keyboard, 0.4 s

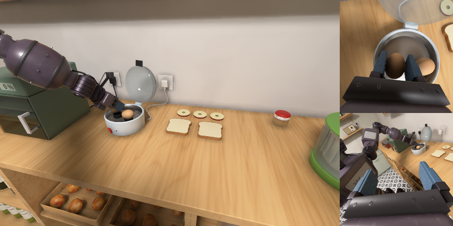R 174 22 14, -73 7 68, 68 23 70, 94. L -247 329 649, 40 73 55, 80 2 -60, 41. Camera 430, -1 50 87, 100 2 0

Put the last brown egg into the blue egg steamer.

L> d1 f12 s2 z15
